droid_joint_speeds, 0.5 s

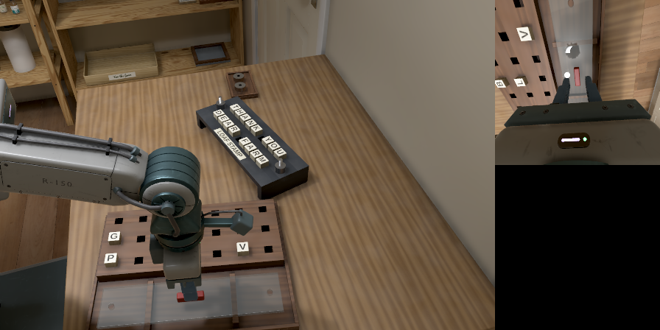R joints -100 -71 -114 72 -64 75 -3, 474 -478 74, 0 1 -100, -22 -98 0, 30. Torso joints 557. Camera 448 -896 697, 21 70 -68, 95 -31 -2

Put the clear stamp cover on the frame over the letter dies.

[0.00, -0.03, -0.02, 0.02, -0.02, -0.04, 0.01, 0.73, 0.000]
